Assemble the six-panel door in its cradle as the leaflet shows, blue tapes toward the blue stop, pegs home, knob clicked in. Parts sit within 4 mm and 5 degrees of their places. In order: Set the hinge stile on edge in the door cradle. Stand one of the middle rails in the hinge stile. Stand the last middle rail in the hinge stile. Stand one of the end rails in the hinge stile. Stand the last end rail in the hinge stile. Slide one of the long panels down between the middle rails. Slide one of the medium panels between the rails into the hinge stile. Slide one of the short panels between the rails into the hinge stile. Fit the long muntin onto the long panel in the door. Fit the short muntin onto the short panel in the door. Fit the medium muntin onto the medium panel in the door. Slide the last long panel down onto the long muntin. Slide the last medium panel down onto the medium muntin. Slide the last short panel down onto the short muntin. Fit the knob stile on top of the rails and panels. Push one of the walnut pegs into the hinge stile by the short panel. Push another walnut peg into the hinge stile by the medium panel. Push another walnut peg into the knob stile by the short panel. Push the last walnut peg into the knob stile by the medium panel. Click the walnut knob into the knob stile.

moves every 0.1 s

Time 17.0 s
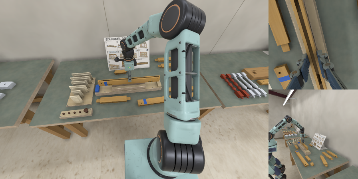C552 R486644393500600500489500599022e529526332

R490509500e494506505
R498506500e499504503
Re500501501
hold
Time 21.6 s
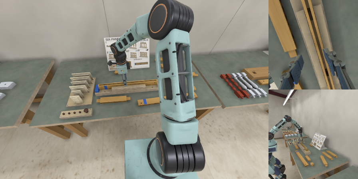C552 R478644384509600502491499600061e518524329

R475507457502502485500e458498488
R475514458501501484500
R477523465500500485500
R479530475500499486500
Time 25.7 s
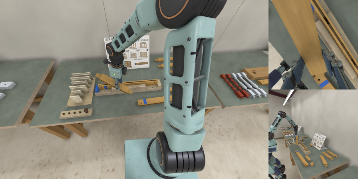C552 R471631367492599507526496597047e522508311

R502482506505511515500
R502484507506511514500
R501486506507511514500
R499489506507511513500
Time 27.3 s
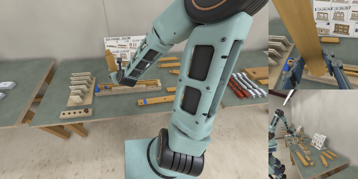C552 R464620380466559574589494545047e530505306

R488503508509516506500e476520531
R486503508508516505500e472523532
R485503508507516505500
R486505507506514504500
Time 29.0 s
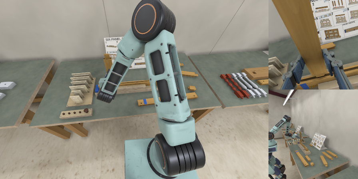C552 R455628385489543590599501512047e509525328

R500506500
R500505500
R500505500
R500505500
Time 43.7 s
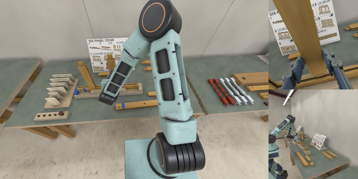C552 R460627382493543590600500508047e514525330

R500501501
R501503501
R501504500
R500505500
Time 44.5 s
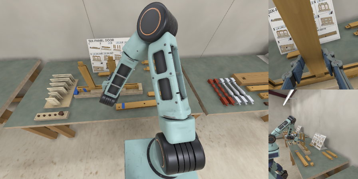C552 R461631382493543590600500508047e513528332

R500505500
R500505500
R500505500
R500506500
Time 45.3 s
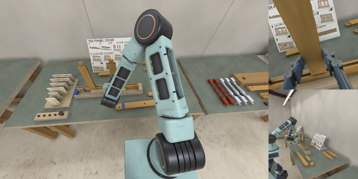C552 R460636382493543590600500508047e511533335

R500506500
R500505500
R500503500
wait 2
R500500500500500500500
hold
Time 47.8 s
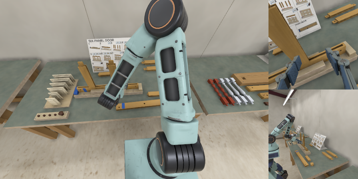C552 R474632370509557581599504487066e517523328

R522497505487513504500
R521497508488513505500
R520496511488513505500
R520496513488513505500
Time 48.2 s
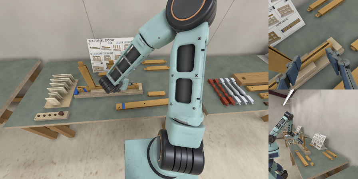C552 R483630373519572567594507467066e528516322

R519497514489513507500e525496494
R519498516490512508500e526500497
R519498517490512508500
R519498519490512509500
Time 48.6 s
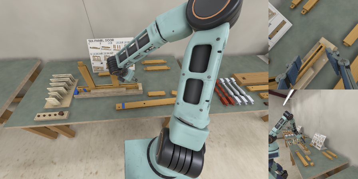C552 R490629379521583552586510450066e539515320

R519499520491512509500
R519500521492512510500
R519502521492512511500
R522504523493512512500
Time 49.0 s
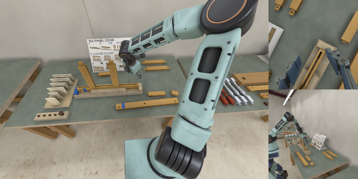C552 R499629390514592535572515432066e550519322

R524506524494511511500
R525509523496510510500e528519506
R523511520498508508500
R518510514499504505500
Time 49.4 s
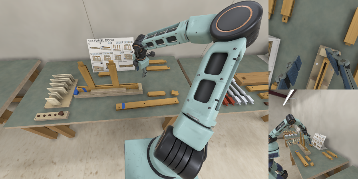C552 R510633399505596528559520422066e561527324

R512506508
R505503503
hold
R500500500
hold
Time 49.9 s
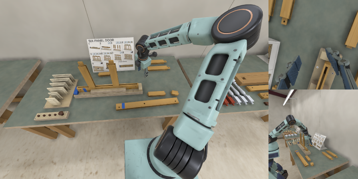C552 R512634401505596528559520422066e563528325

B502500500
B512500500
B527501500
B541502500
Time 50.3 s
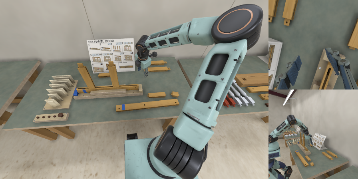C552 R512634401505596529559521422066e563528325

B551502500
B556502500
B558502500
B551501500
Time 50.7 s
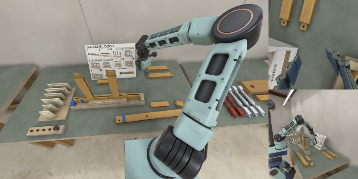C552 R512634401505596529559520422066e563528327

B542501500
B528501500
B513501500
hold
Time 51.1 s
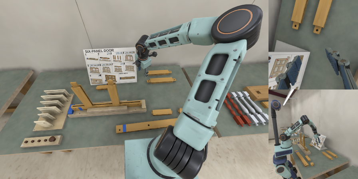C552 R512635400505596528559520422066e563528324

hold
hold
hold
hold
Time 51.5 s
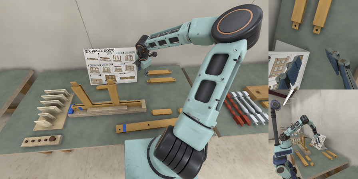C552 R512634401505596528559520422066e563528325

hold
R500504500e500504500
R500511500e500511500
R500518500e500518500
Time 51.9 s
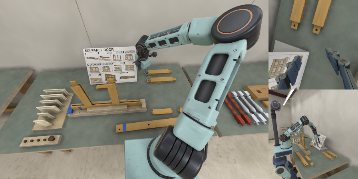C552 R512635401505596529559520422066e563527325

R500524500e500522501
R500526500e499523502
R500524500e500522501
R500521500e500521500
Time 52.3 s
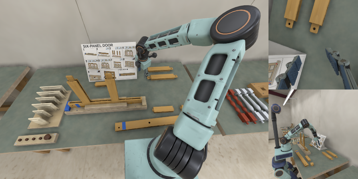C552 R512636401505596529559520422066e563528325

R500520500e500521500
R500517500e500519499
R500510500e500514497
hold
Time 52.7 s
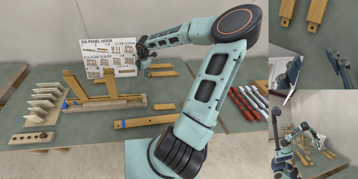C552 R512634401505596528559520422066e563528325

R500500500
hold
hold
hold
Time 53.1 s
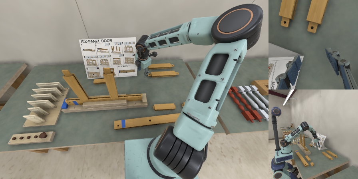C552 R512634401505596529559520422066e563528324

R506501502499502502500
R513502505497504503500
R521502509494507506500
R526502512492509508500
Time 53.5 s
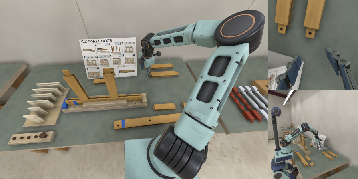C552 R519635403500597522552519416066e567531325

R528501512491510510500
R527501512491510511500
R525501511492509510500
R525501511492510510500
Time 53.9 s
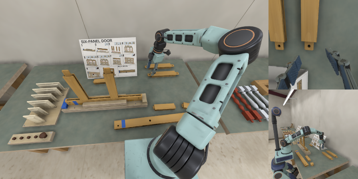C552 R530635409487599510536514408066e576541326

R524501510492510511500
R526502510492510511500
R526504510492509511500
R527507510493509511500
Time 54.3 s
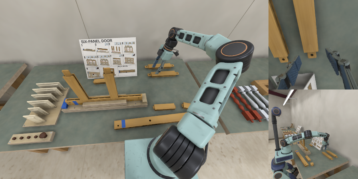C552 R540636413473596502522508403066e582552328

R529510509494509511500
R528510507494509510500
R521509505496506507500
R514507503498504504500
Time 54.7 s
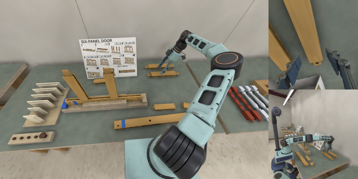C552 R552640416458591498509502400066e585563331

R507503501
hold
R500500500500500500500
hold
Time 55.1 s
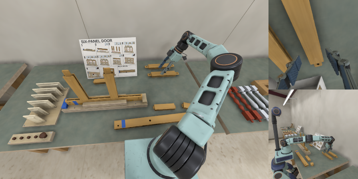C552 R553640416458591498508501400066e585565331

R500502500
R499507500
R499514500
R499519500
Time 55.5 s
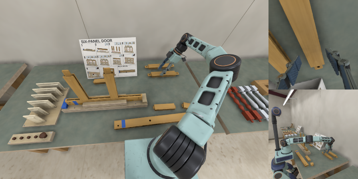C552 R553644416458591498508501400066e585566331

R499520500
R500515500
R500509500
hold
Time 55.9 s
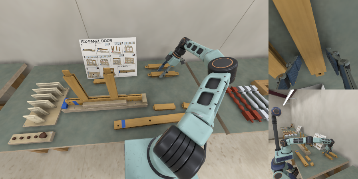C552 R553650416458591498508501400066e585570332

hold
R500500500500500500470
hold
hold
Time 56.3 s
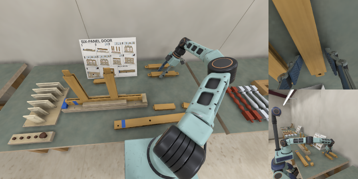C552 R553650416458591498508501400055e585570332

hold
hold
hold
hold
hold
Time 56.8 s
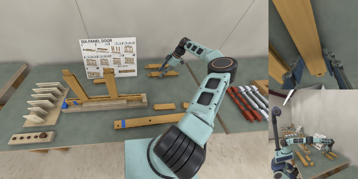C552 R553650416458591498508501400047e585570332

R500491500
R499482500e500493499
R493474498500498498500e498486498
R484471495501495496500e496478497
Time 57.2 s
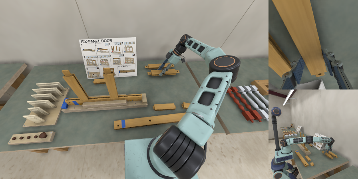C552 R551644416458591497509501400047e585567331

R471471491503491493500e493471497
R460474489503488491500
R454476488503488491500
R454477489504488491500
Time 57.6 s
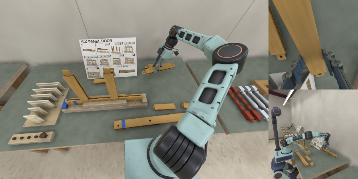C552 R536633411470595496525504403047e580553330

R454477489504487491500
R452478490504487491500
R452479490505488492500
R453479490505488492500
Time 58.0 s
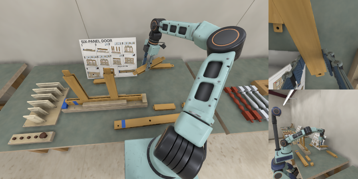C552 R515623407484599499543506410047e568541332

R453480491505488492500
R452480491506488492500
R453481490506489492500e467486504
R452481490506489492500
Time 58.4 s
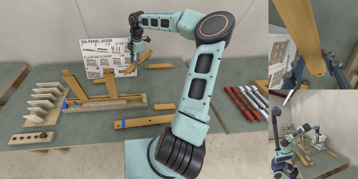C552 R494615402497600506559507420047e554533333

R452482490506488492500
R450481490507488492500
R451482489508489493500
R451483489508489493500
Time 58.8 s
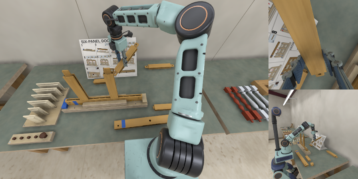C552 R475608398506599514571506430047e537528333

R451483488508488493500e461496499
R451483488508488493500e461498498
R452485487509488493500e460497496
R451485486510488493500e459497493
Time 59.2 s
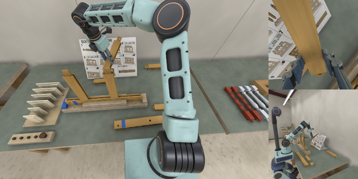C552 R452600392513595529584505446047e520527332

R450486484510488493500e459499492
R450486483510488494500
R453488482511489494500
R452488480512488494500
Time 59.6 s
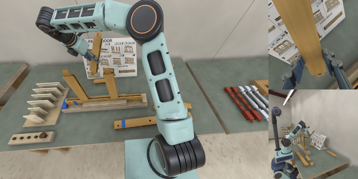C552 R433595386516589544592503460047e503527328

R452489478512488494500
R454491477512489495500
R455493473513488496500
R457495469514488497500
